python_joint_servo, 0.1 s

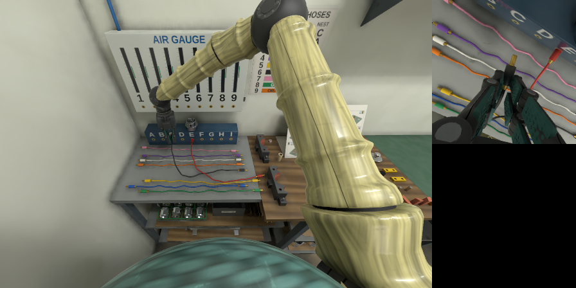R joints 122 4 44 89 -49 -54 56, 765 95 1021, 0 0 -100, 4 -100 0, 13. Torso joints 712. Base. Camera 130 -17 1564, 70 -14 -70, -19 -98 0
arm.servo_j([2.128, 0.070, 0.763, 1.560, -0.857, -0.946, 0.971])
arm.gripper.move(0.013)
torso.move(0.712)
base.move(0.000, 0.000, 0.000)

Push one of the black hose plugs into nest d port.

arm.servo_j([2.101, 0.066, 0.700, 1.556, -0.850, -0.885, 1.085])
arm.gripper.move(0.000)
